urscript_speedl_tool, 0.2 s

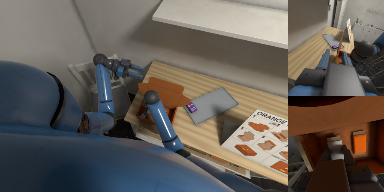R 49 722 302, 6 99 13, 93 -1 -37, 43. L -16 494 419, 95 24 -18, -18 -2 -98, 40. Base. Camera 767, 0 87 49, 100 0 0

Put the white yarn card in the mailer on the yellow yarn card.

speedl(in_tool([-0.006, 0.001, 0.031, 0.00, 0.00, 0.00]), a=5) # right
rq_move(102) # right
speedl(in_tool([0.000, 0.000, 0.000, 0.00, 0.00, 0.00]), a=5) # left
rq_move(145) # left
set_base([0.000, 0.000, 0.00])
